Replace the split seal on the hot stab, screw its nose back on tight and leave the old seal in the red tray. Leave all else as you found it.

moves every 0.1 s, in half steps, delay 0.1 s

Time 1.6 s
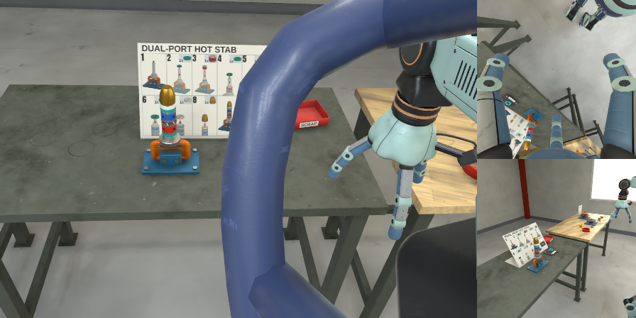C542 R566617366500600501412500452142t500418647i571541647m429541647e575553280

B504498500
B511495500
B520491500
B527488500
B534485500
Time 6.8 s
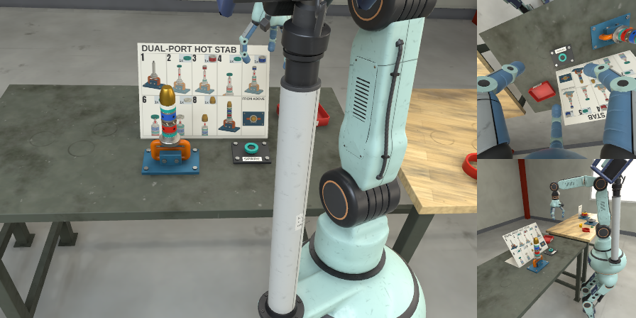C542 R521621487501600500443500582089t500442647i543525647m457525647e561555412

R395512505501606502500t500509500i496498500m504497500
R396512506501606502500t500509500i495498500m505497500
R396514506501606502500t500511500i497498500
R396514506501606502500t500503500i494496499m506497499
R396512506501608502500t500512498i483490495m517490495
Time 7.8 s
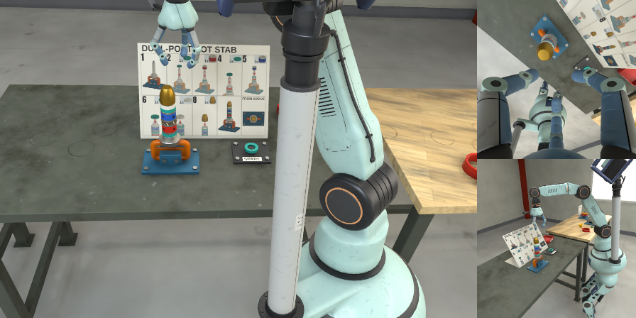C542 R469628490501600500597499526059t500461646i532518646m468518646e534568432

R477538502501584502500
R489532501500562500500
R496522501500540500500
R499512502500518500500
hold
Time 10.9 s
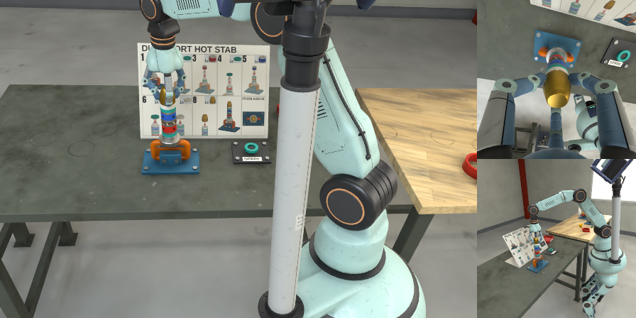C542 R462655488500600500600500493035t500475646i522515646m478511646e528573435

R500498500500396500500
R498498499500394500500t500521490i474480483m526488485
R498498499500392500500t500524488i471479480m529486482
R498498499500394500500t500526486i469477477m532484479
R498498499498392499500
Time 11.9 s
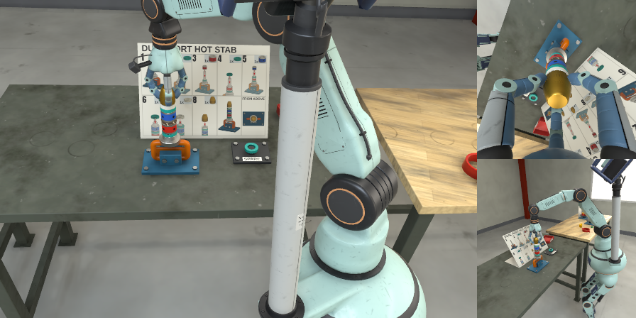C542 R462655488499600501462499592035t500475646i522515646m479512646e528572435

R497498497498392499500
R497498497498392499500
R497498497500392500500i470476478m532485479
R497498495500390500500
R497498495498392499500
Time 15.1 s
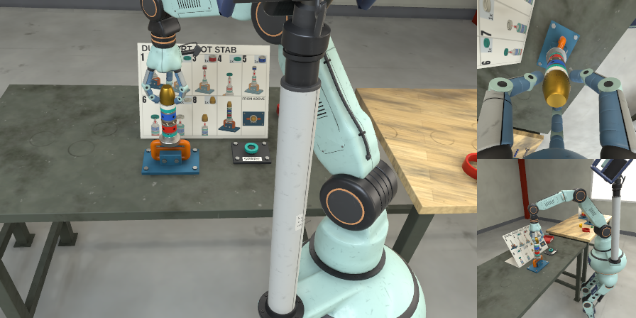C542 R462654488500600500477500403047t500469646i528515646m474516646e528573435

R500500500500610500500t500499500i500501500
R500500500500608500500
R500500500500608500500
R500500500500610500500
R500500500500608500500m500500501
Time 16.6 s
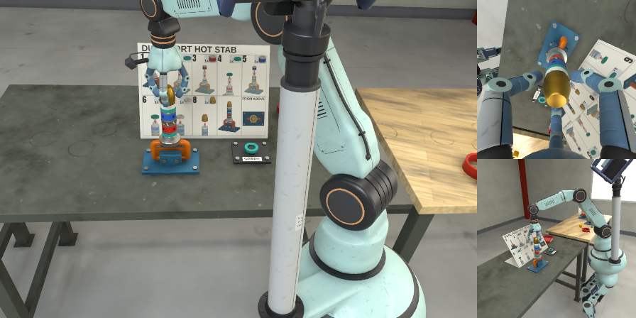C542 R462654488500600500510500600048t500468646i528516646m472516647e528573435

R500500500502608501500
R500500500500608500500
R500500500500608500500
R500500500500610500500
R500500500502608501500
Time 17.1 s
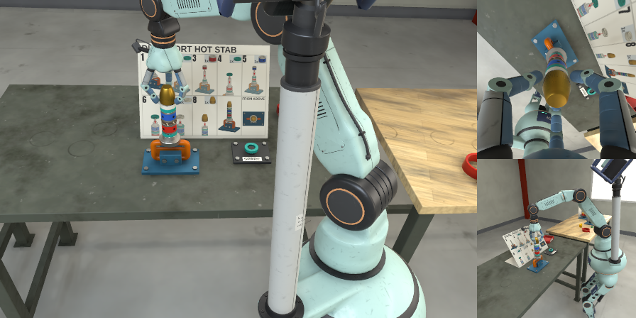C542 R462654488500600500595500531048t500468646i528516646m472516647e528573435

R500500500502608501500
R500500500500596500500
R500500500500574500500
R500500500500546500500
R500500500500520500500
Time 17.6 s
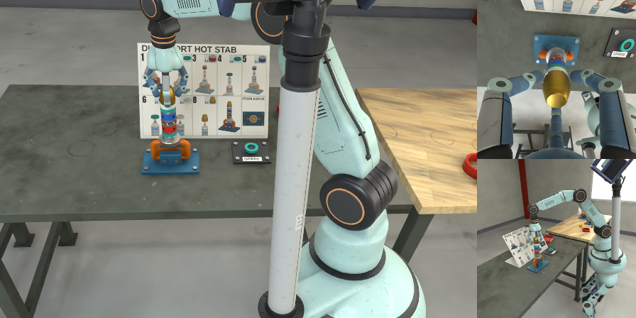C542 R462655488500600500591500458048t500468646i528516646m472516647e528573435

hold
R500500500
hold
Rt500504500i496498500m505497499
R500500500500496500500m505497499
R500498500500494500500t500504500i496498500m505498500
R500498500500490500500t500504500i496498500m504498500
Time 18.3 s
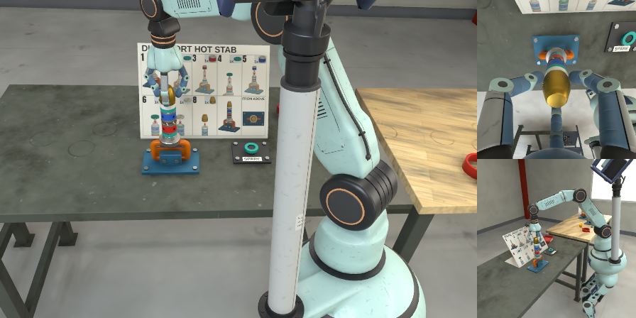C542 R462654488500600500589500455042t500471646i526515646m475514646e528573435

R500498500500478500500t500504500i496498500m504498500
R500500500500460500500t500499500i499500500m501500500
R500500500500436500500t500510496i487491494m514493494
R500500500500410500500t500521491i475484485m527486485
R500500500500396500500t500528486i467479477m535481476
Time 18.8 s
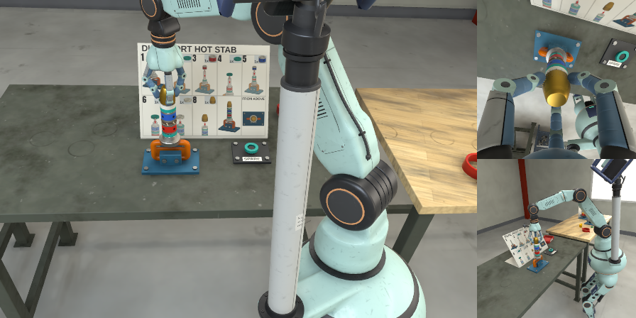C542 R462654488500600500599500485037t500473646i522514647m477512647e528573435

R500498500500392500500
R500498500500390500500
R500498500500390500500m533482477
R500498500500390500500
R500498500498390499500
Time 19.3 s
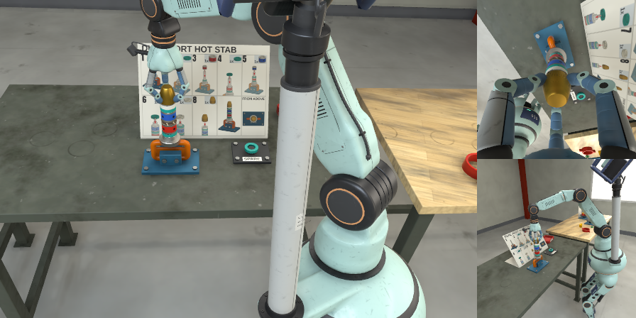C542 R462654488500600501556500583034t500475646i522513646m478512646e528572434

R500498500498390499500
R500498500500392500500
R498498499500390500500
R498498499500390500500
R500498500500392500500
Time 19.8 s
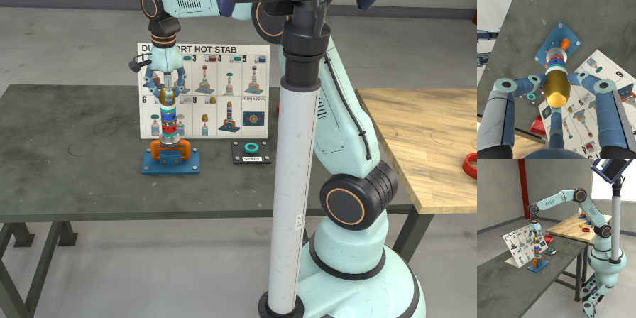C542 R462654488500600500466500594034t500475646i521513646m478512646e528573435

R500500500500392500500
R498500499500392500500
R498500499500390500500
R500500500501390498500
R500500500501390498500i469479478m534483477
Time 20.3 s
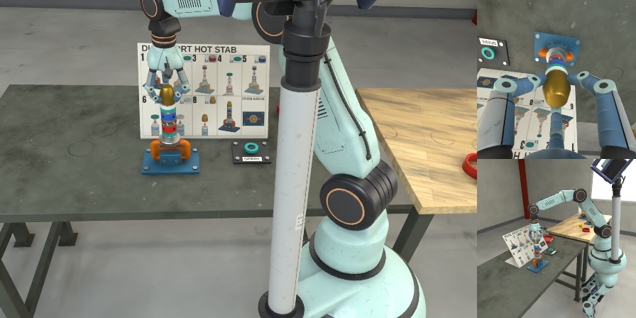C542 R462654488499600500402499520034t500475646i521513646m478512646e528573435

R501500498500392500500
R501500498500392500500
R501500498500392500500
R501500498500390500500
R501500498500390500500
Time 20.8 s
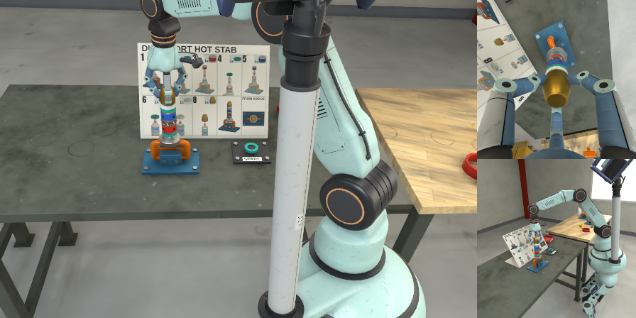C542 R462654488499600500433500426034t500475646i522513646m479512646e528573435

R500500500501392498500
R500500500501388498500
R501500498500390500500
R502500501500404500500
R502500501500424500500
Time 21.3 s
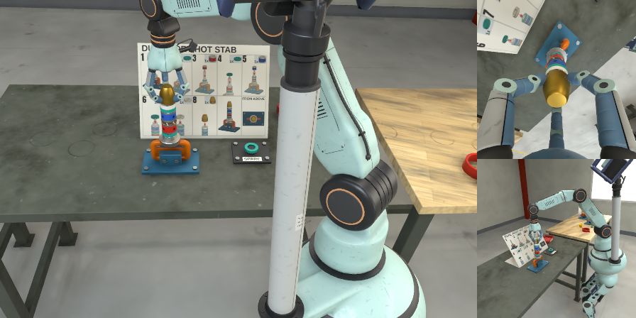C542 R462654488500600500539500408034t500475646i522513646m479513646e528573435

R500500500500452500500
R500500500500480500500
Rm532482478
hold
hold
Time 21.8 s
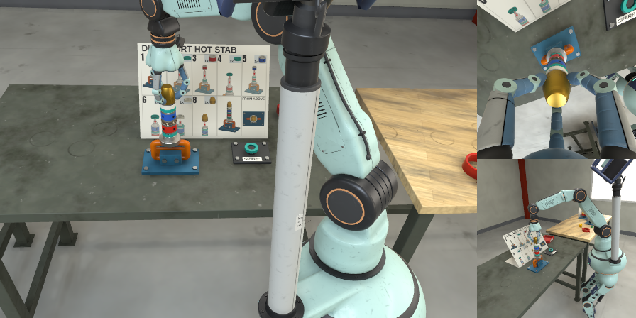C542 R462654488500600501564500423034t500475646i522513646m479513646e528573435

R502500501500502500500t500514494i482489491m518490491
R502500501500504500500t500501500i499500500m501500500
R500500500500508500500t500498500i502501500m498501500
R499500502500516500500t500496500i503502500m497502500
R501500502500532500500i503502500m497501500
R500500500500550500500m498501500
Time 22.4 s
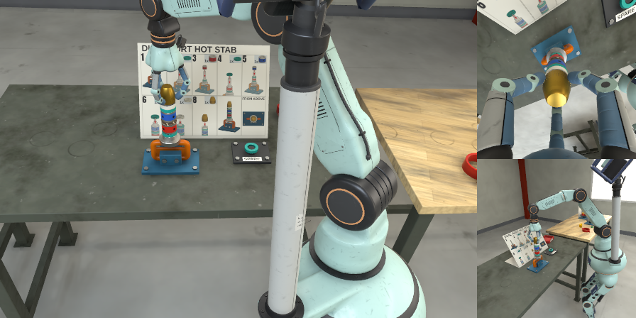C542 R462654488500600501556500417041t500471646i525514646m476515646e528573435

R500500500500576500500i501501500
R500500500500598500500i501501500m498501500
R500500500500608500500t500499500m498501500
R500500500500608500500t500498500i501501500m498501500
R500500500500610500500
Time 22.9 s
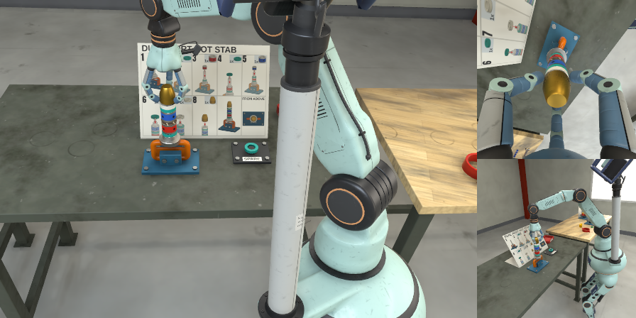C542 R462654488500600500487500401045t500470646i527516646m474516646e528573435

R500500500500608500500t500499501m499500500
R500500500500608500500t500499501
R500500500500610500500
R500500500500608500500
R500500500500608500500
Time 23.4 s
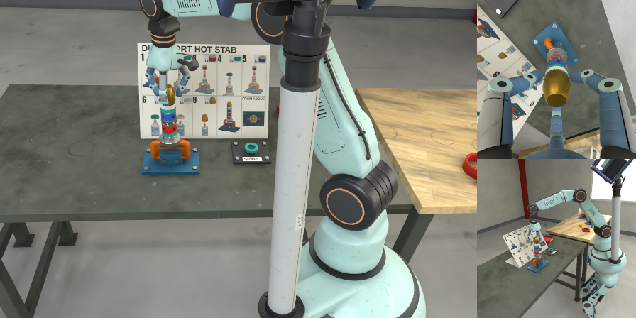C542 R462654488500600500404500471048t500467647i528516646m472516646e528573435

R500500500500608500500
R500500500500610500500
R500500500502610501500
R500500500502610501500
R500500500500608500500
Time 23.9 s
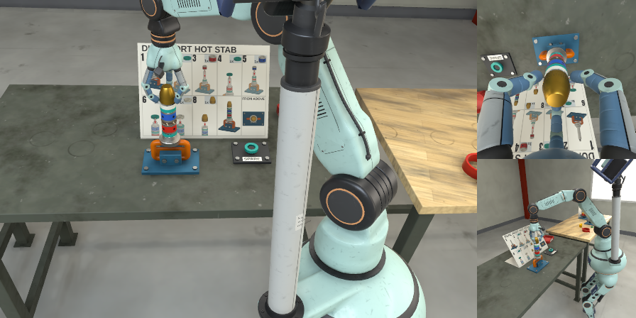C542 R462654488500600500420500560048t500467647i528516646m472516646e528573435

R500500500499608502500
R500500500499608502500
R500500500500610500500
R500500500500610500500
R500500500500608500500
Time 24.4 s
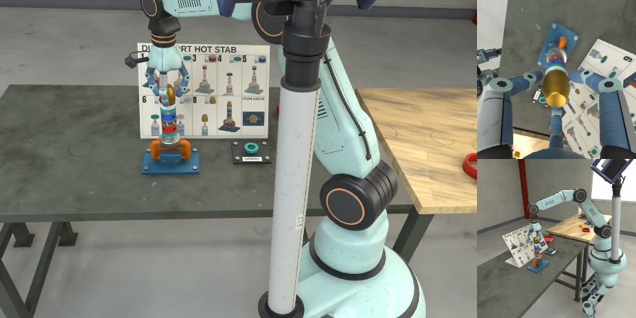C542 R462654488500600500511500599048t500467647i528516646m472516646e528573435

R500500500500606500500
R500500500500608500500
R500500500500610500500
R500500500500610500500
R500500500500610500500
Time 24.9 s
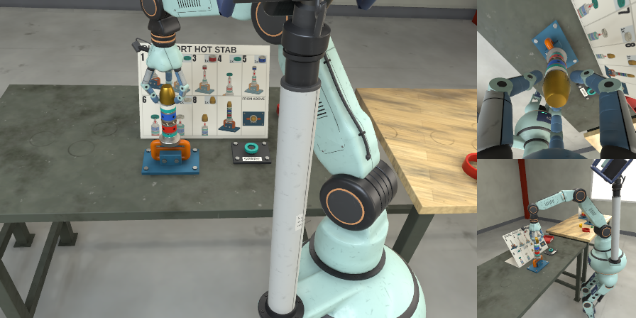C542 R462654488500600500595500532048t500467647i528516646m472516646e528573435

R500500500500606500500
R500500500502586501500
R500500500501560498500
R500500500500532500500
R500500500500510500500
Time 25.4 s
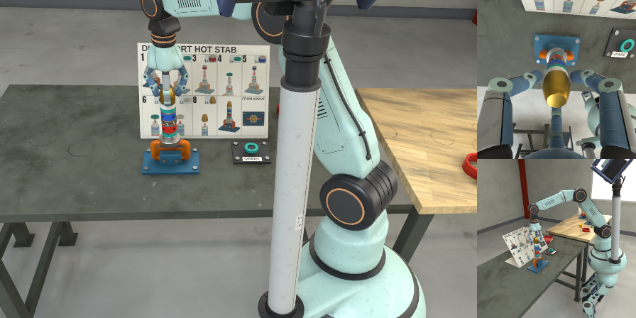C542 R462654488500600500591500458048t500467647i528516646m472516646e528573435

hold
hold
R500500500500498500500t500505500i496498500m504498500
R500500500500496500500
R500500500500492500500t500506500i496498500m504498500
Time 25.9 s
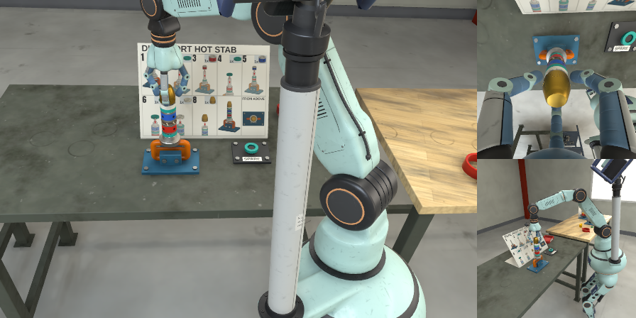C542 R462654488500600500589500455047t500469647i527516646m473516646e528573435

R500500500500484500500t500505500i496498500m504498500
R500500500500468500500t500506500i496498500m504498500
R500500500500450500500t500502499i500499500m501499500
R500500500500424500500t500512495i487491494m514492494
R501500498500402500500t500522489i475484485m527485485
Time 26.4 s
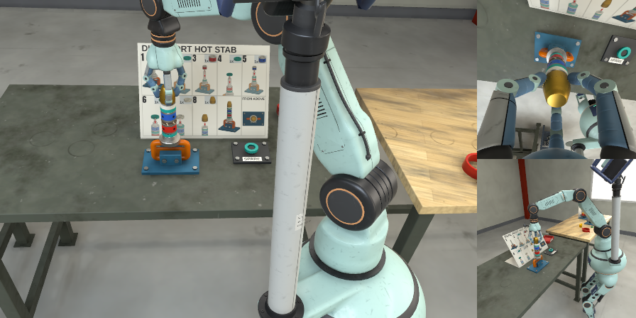C542 R462654488500600500599500486038t500474647i523514647m476513647e528573435

R501500498500394500500t500529484i467479477m535481476
R500498500500392500500
R502498501500390500500i468480478
R502498501500392500500m533481478
R500498500500390500500
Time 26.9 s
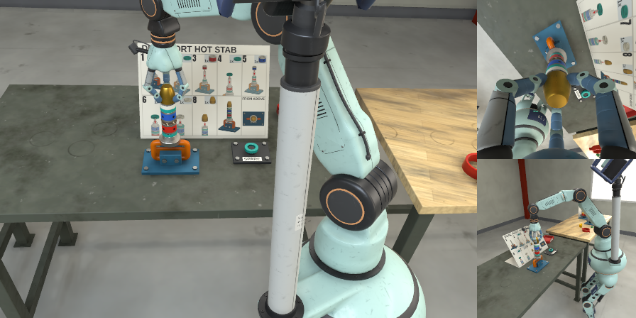C542 R462654488500600500572500569034t500476646i522513646m478513646e528573435

R499498502500392500500
R499498502500390500500
R499498502500392500500
R499498502500390500500
R499498502500392500500
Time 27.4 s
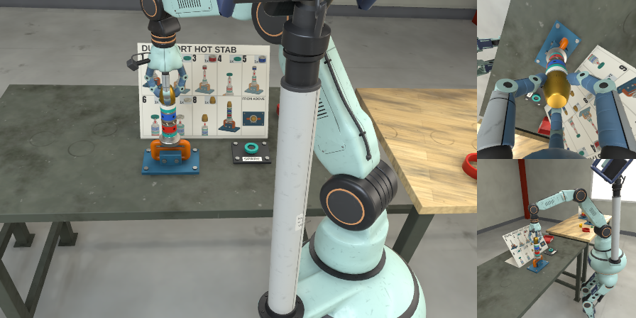C542 R462654488500600500466499594034t500476646i522513646m478513646e528572434

R499498502500392500500
R499498502500390500500
R499498502501390498500
R498500501501392498500
R498500499500392500500
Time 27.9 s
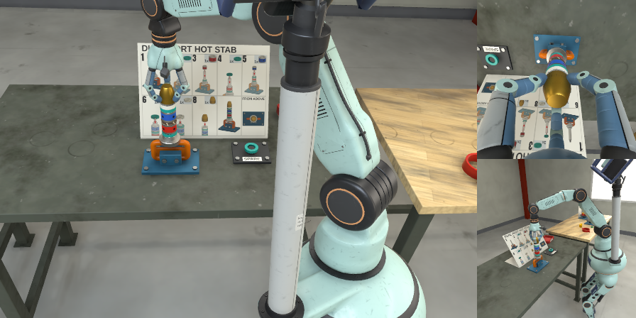C542 R462654488500600500404500529034t500476646i522513646m478513646e528573435

R498500499500390500500
R498500499500392500500
R498500499500390500500
R498500499500392500500
R498500499500392500500
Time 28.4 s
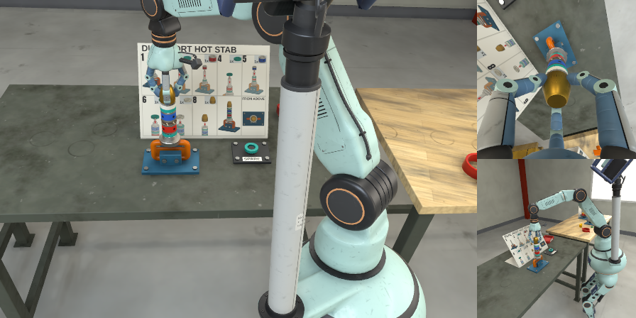C542 R462654488499600500434500425034t500476646i522513646m478513646e528573435

R498500499500390500500
R498500499500392500500
R501500498500392500500
R501500498500394500500
R501500498500414500500
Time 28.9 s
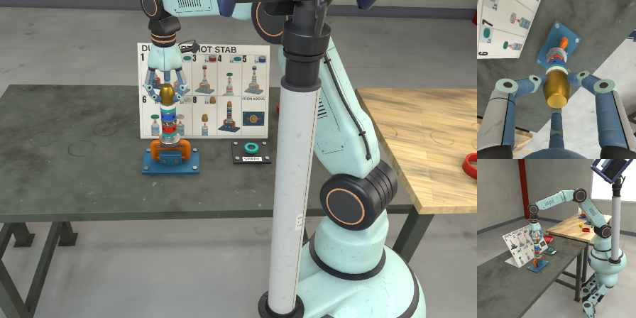C542 R462654488499600500520500402034t500476646i522513646m478513646e528573435

R501500498500438500500
R501500498500466500500
hold
R501500498500498500500
hold
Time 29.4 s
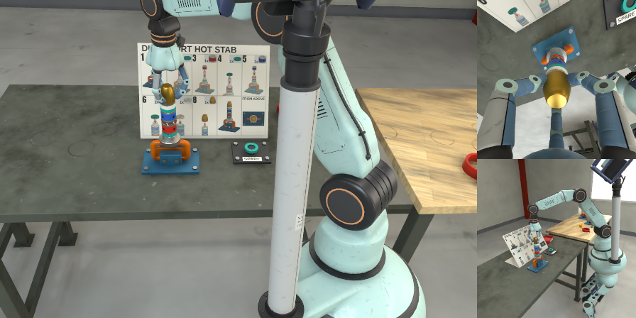C542 R462654488500600500564500423034t500476646i522513646m478513646e528573435

hold
R501500498500504500500t500521490i474485485m526486485
R501500498500506500500t500507497i491494496m510495496
R500500500500508500500t500499500i501500500m499500500
R500500500500516500500t500497500i502502500m497501500
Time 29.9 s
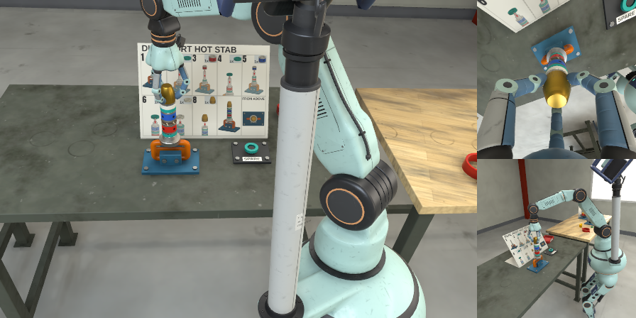C542 R462654488500600500563500422035t500475646i522513646m478513646e528573435

R500500500500532500500t500496500i503503500m496502500
R500500500500550500500t500494500i504503500m495502500
R500500500500576500500
R500500500500600500500
R500500500500608500500
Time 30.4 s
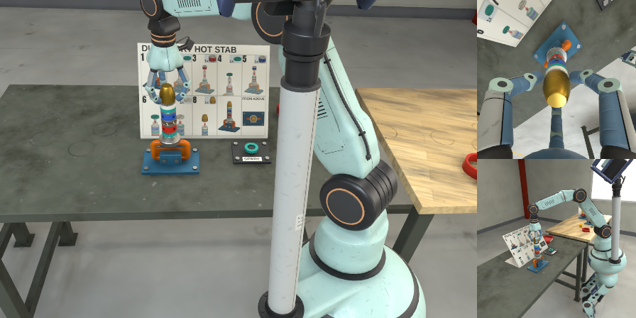C542 R462654488500600500527500404047t500468646i527516646m473516646e528573435

R500500500500608500500
R500500500500608500500
R500500500500608500500
R500500500500610500500
R500500500500608500500
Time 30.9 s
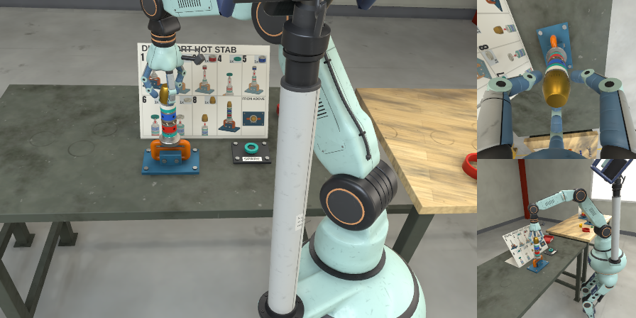C542 R462654488500600500424500435049t500467646i528516646m472516646e528573435

R500500500500608500500
R500500500500610500500
R500500500500610500500
R500500500500608500500
R500500500500608500500
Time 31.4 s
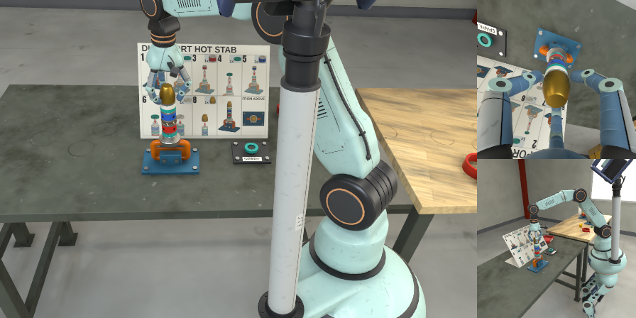C542 R462654488500600500405500532049t500467646i528516646m472516646e528573435

R500500500500610500500
R500500500500608500500
R500500500500610500500
R500500500500610500500
R500500500502608501500
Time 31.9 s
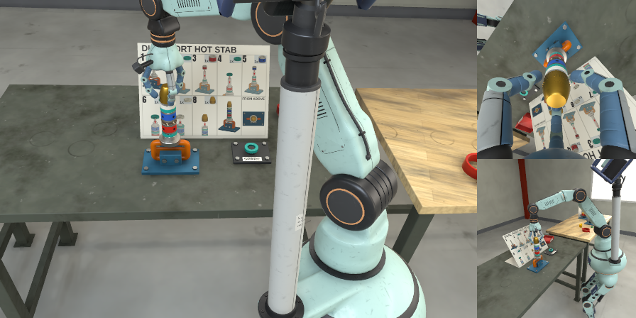C542 R462654488500600500480500598049t500467646i528516646m472516646e528573435

R500500500502610501500
R500500500499608502500
R500500500499608502500
R502500501500608500500
R500500500500608500500
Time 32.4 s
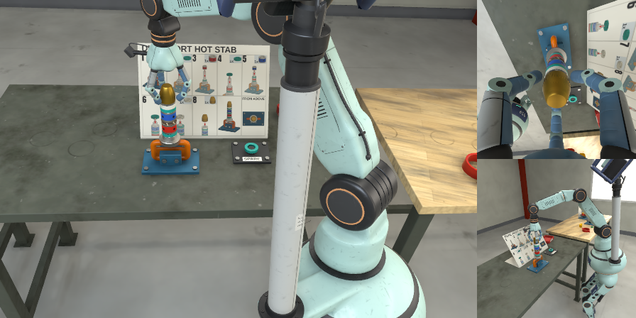C542 R462654488500600500567500574049t500467646i528516646m472516646e528573435

R500500500500608500500
R500500500500608500500
R500500500500604500500
R500500500500586500500
R500500500500562500500
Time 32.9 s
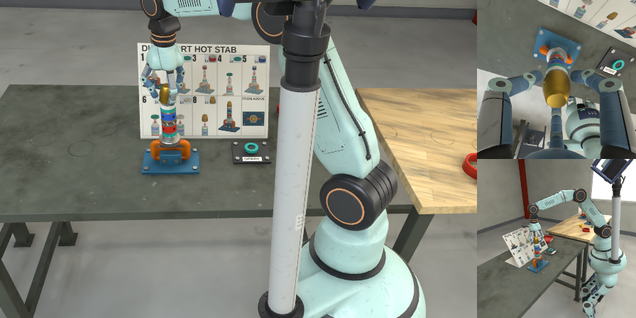C542 R462654488499600500596500474049t500467646i528516646m472516646e528573435

R500500500501534498500
hold
hold
hold
Rt500504500i496498500m504498500
R500498500500496500500
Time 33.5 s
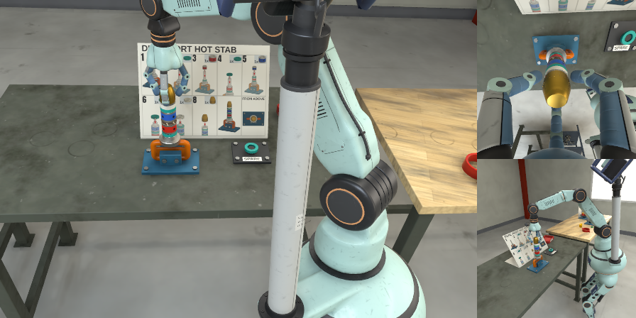C542 R462654488500600500589500454049t500467646i528516646m472516646e528573435

R500498500500490500500t500504500
R500498500500484500500t500504500i496498500m504498500
R500500500500470500500t500504500m504498500
R500500500500450500500t500504500i496498500m504498500
R500500500500424500500t500505499i494496498m506497498
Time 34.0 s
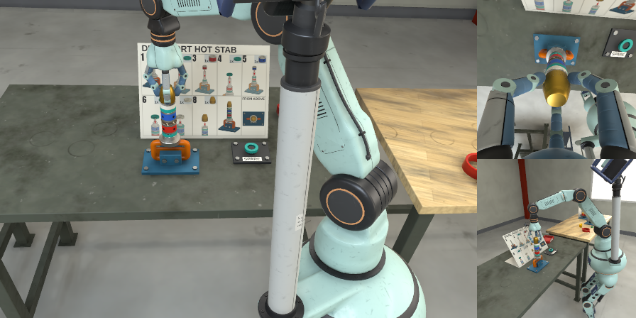C542 R462653488500600500596500472038t500473647i523514647m476513647e528573435

R500500500500402500500t500515493i481488490m520489490
R500500500500392500500t500525487i470481480m532483480
R500500500500390500500t500527485i468480477m534482477
R500498500500392500500
R500498500500392500500
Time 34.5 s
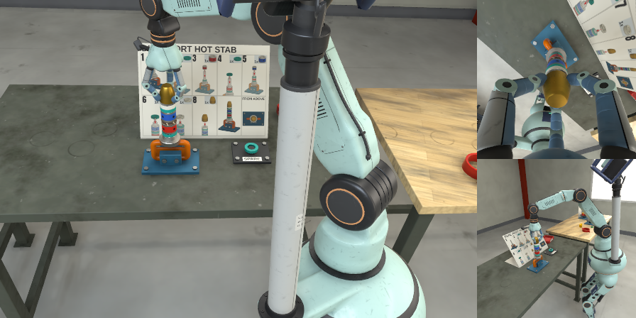C542 R462654488500600501585500553034t500475646i521513646m478512646e528573435

R500498500498390499500
R500498500498392499500t500525487
R500498500500392500500
R500498500500390500500
R500498500500390500500
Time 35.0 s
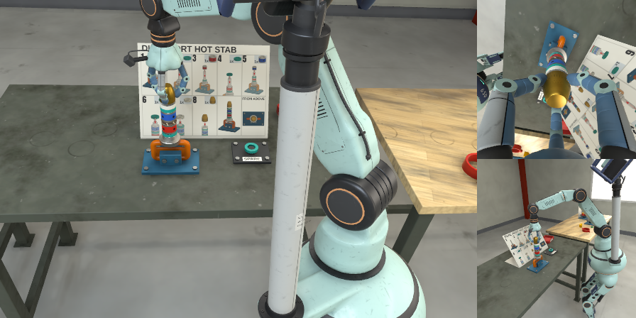C542 R462654488500600501487499599034t500476645i521513645m478513646e528573434

R499498502498392499500
R499498502498390499500
R500500500500392500500
R500500500500392500500
R500498500500392500500
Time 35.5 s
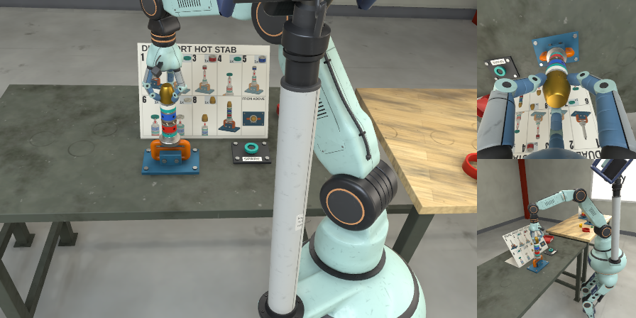C542 R462654488500600501408500540034t500475645i521513645m478512646e528572435

R500500500500390500500
R498500499500390500500
R498500499500390500500
R500500500500390500500
R500500500501392498500
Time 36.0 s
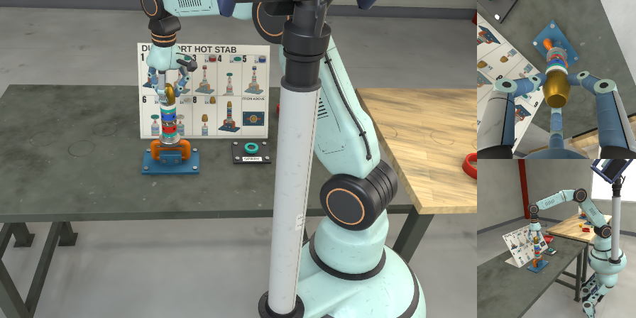C542 R462653488499600500414500449034t500475646i521513645m478512646e528572434

R498500499501392498500
R498500499500392500500
R500500500500390500500
R500500500500390500500
R500500500500394500500
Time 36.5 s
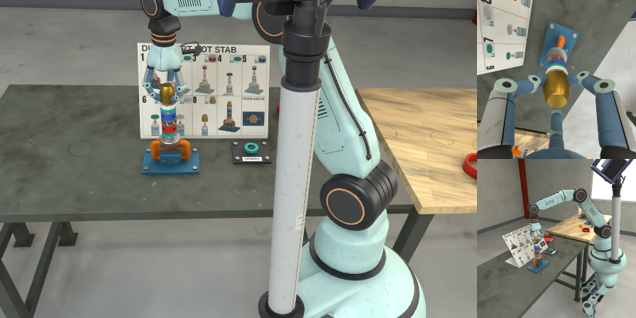C542 R462653488500600500499500400034t500475645i521513645m478512646e528573435

R500500500500414500500
R500500500500440500500i469480479m533483478
R500500500500466500500t500523489i471481482m531484481
Rt500518492i478485488m525488487
hold
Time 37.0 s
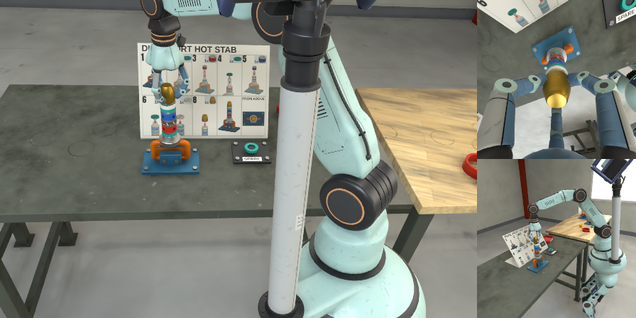C542 R462653488500600500564500423034t500475646i522513646m478513646e528573435

Rt500519491i476484486m526487485
Rt500516493i480487489m521489489
R500500500500502500500t500506498i493495497m508496497
R500500500500504500500t500499500i501501500m499500500
R500500500500508500500t500497500i502502500m497501500
R500500500500514500500t500496500i503502500m496502500
